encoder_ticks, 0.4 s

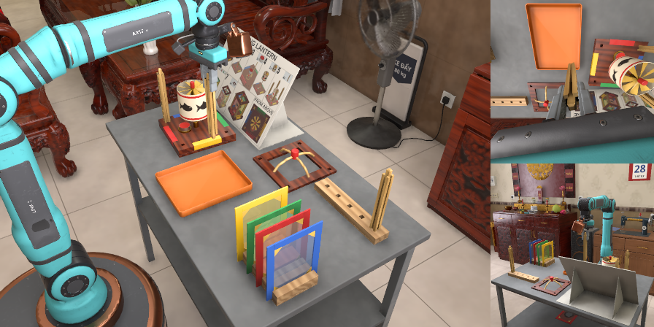R joints 13 -7 95 0 92 -7, 572 -120 293, 0 0 -100, 10 100 0, 20. Base. Camera -209 -936 918, 58 51 -63, 65 -76 -1
2197,1972,3127,2045,3092,1963,20,0,0,2048

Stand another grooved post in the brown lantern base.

2071,1941,3187,2049,3062,2249,9,0,0,2048
